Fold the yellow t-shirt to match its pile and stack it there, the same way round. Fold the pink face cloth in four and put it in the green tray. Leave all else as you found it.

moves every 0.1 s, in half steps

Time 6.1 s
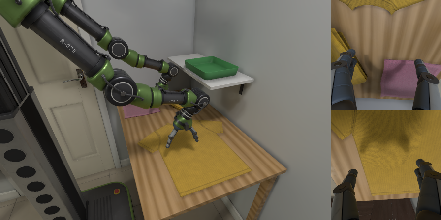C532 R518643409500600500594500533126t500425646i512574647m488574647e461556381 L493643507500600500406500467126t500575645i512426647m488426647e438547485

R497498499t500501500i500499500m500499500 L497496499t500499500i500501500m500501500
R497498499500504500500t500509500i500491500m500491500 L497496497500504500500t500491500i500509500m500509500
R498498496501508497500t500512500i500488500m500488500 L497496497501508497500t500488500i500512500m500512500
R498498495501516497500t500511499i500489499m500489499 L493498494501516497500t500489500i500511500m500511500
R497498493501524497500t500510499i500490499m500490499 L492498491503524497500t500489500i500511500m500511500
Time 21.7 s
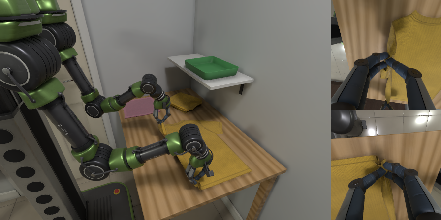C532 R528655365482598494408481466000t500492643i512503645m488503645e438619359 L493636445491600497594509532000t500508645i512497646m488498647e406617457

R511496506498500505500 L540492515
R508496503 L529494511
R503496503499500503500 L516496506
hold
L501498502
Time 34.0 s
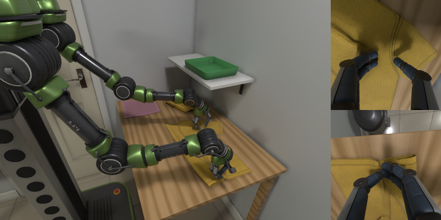C532 R556661375505600502407505464000t500500643i512500645m488500645e451614361 L554661465511599504594488532034t500526646i512474647m488475647e445593460

R486476497
R484474498
R487478499
R488482499
hold
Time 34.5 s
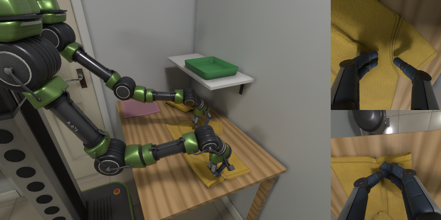C532 R554657375505600502407505464000t500501642i512499645m488499645e449615361 L554661465511599504594488532034t500526646i512474647m488475647e445593460

hold
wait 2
R492492501
R487488499
R478480499
R469476498
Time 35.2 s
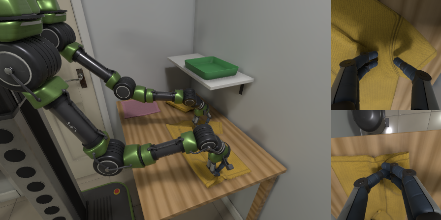C532 R552655374505600502407505464000t500501642i512499645m488499645e448616361 L554661465511599504594488532034t500526646i512474647m488475647e445593460

R459472496
R450468496
R444470496
R439474496
R437482497
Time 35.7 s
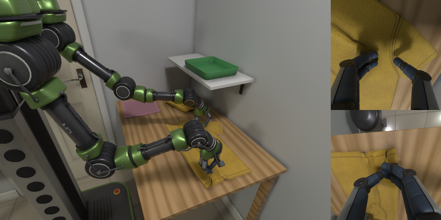C532 R543650373505600502407505464000t500501642i512499645m488499645e440618360 L554661465511599504594488532034t500526646i512474647m488475647e445593460

R435488496
R436496493
R438502492
R442508493
R451510493
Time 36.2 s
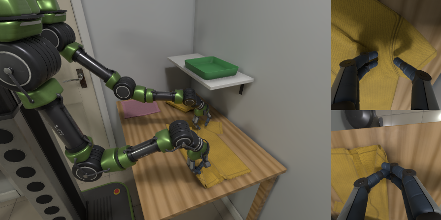C532 R530649372505600502407505464000t500501642i512499645m488499645e428621359 L554661465511599504594488532034t500526646i512474647m488475647e445593460

R460510493
R472508495
R481504497
hold
hold
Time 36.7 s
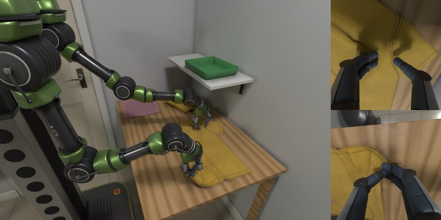C532 R525651371505600502407505464000t500501642i512499645m488499645e423622359 L554661465511599504594488532034t500526646i512474647m488475647e446593460

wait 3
R494504501
R488508499
R485516496499500503500
R487520495
R498524495498500505500
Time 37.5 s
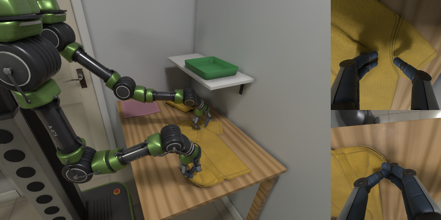C532 R523653370504600502407504464000t500501642i512499645m488499645e421622359 L554661465511599504594488532034t500526646i512474647m488475647e446593460

R511524495497500508500
R529520496496500511500
R539512498496500511500
R544504500496500511500
R545496502496500511500
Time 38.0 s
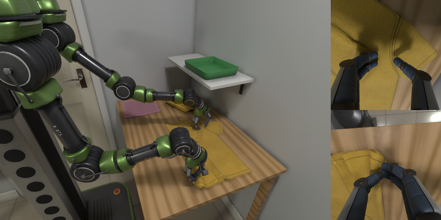C532 R528657369497600499407497464000t500501642i512499645m488499645e429621359 L554661465511599504594488532034t500526646i512474647m488475647e446593460

R543494503496500511500
R542494506496500511500
R542498506497500512500
R542502506497500512500
R542508506495500513500
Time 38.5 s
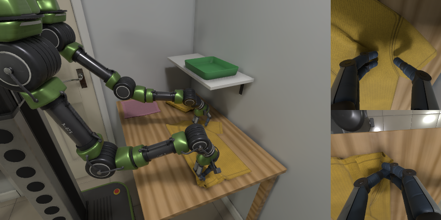C532 R537657370488599497407488464000t500501642i512499645m488499645e443617360 L554661465511599504594488532034t500526646i512474647m488475647e445593460

R539512505494500511500
R533516505496500511500
R528516505497500508500
R519514505498500505500
R514510503
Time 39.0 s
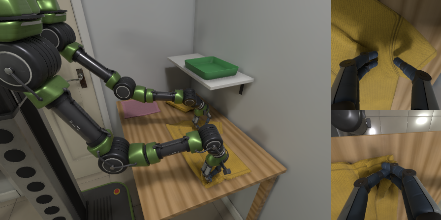C532 R544661371481598494409480465000t500501642i512499645m488499645e453613362 L554661465511599504594488532034t500526646i512474647m488475647e445593460

hold
R503502501500500500500
hold
R498498501
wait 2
L493496499498500501500
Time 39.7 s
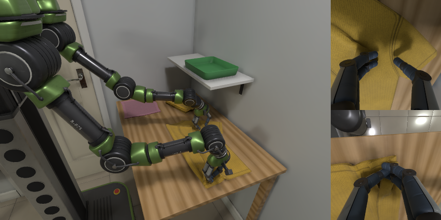C532 R545661371480598494409479465000t500501642i512499645m488499645e454613362 L554661465511599504594488532034t500526646i512474647m488475647e445593460

L489494494499500503500
L483494490498500505500
L480492485497500508500
L477494482495500509500
L474496481496500511500
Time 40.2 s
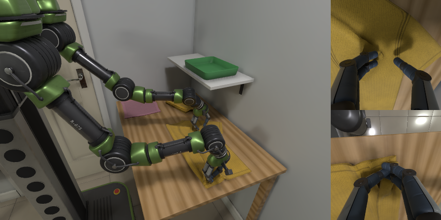C532 R545661371480598494409479465000t500501642i512499645m488499645e454613362 L551660462507600502594493532034t500526646i512474647m488475647e444594459

L475502483496500511500
L478506485498500510500
L484510489497500508500
L490512493499500507500
hold
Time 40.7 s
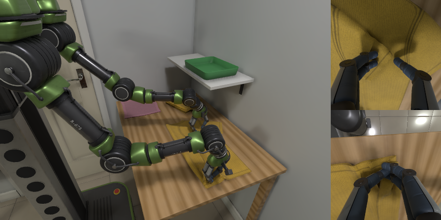C532 R545661371480598494409479465000t500501642i512499645m488499645e454613362 L547662459501600500595499532034t500526646i512474647m488475647e444594459

hold
hold
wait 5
L496496502
hold
hold
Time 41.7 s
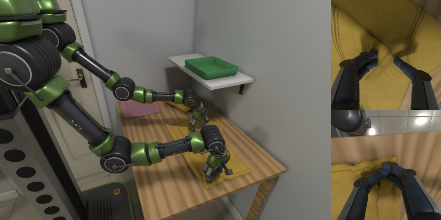C532 R545661371480598494409479465000t500501642i512499645m488499645e454613362 L547662459500600500595500532034t500526646i512474647m488475647e445593458

hold
Lt500495500i500504500m500504500
Li500505500m500505500
Lt500495500i500505500m500505500
Lt500495500i500505500m500505500
Lt500495500i500505500m500505500
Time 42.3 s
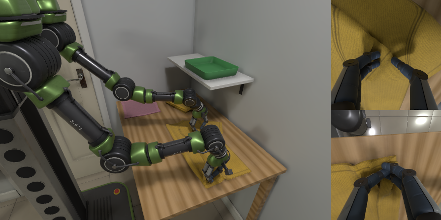C532 R545661371480598494409479465000t500501642i512499645m488499645e454613362 L547662459500600500595500532021t500519646i512481647m488481647e445593458

Lt500495500i500505500m500505500
Lt500495500i500505500m500505500
Lt500495500i500505500m500505500
Lt500495500i500505500m500505500
Lt500495500i500505500m500505500
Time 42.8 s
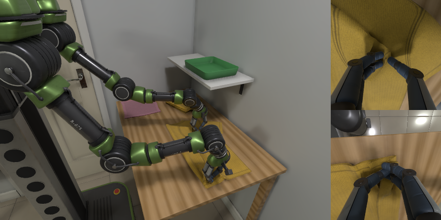C532 R545661371480598494409479465000t500501642i512499645m488499645e454613362 L547662459500600500595500532007t500512646i512488647m488488647e445593458

Lt500495500i500505500m500505500
Lt500495500i500505500m500505500
Lt500494500i500505500m500505500
Lt500494500i500505500m500505500
Lt500495500i500505500m500506500
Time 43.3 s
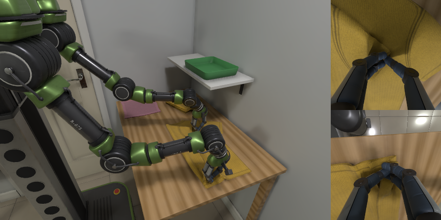C532 R545661371480598494409479465000t500501642i512499645m488499645e454613362 L547662459500600500595500532000t500505646i512494647m488493648e445593458

Li500506500m500507499
Lt500490495i500507497m500509496
Lt500474484i500519489m500521488
Lt500463472i500529481m500531480
Lt500463469i500530479m500533478
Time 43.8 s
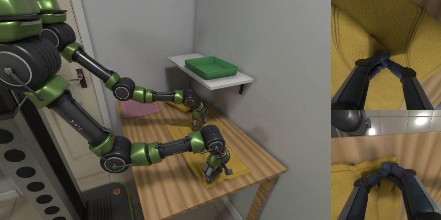C532 R545661371480598494409479465000t500501642i512499645m488499645e454613362 L547662459500600500595500532000t500493641i512504643m488503643e445593458

Lt500469474i500527482m500528481
Lt500480482i500518488m500519488
L496498500t500481484i500516490m500516490
hold
Lt500517509i500487507m500487507
Lt500517508
hold
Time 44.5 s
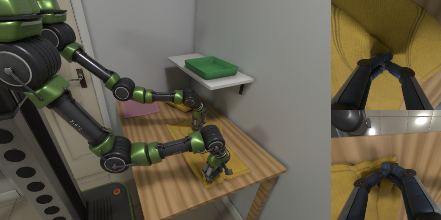C532 R545661371480598494409479465000t500501642i512499645m488499645e454613362 L547662459500600500595500532000t500492639i512506643m488506643e445594458

L496498502t500476479i500521485m500521484
hold
L494498501t500478482i500518487m500519487
Li500515489m500516490
Li500515490m500515490
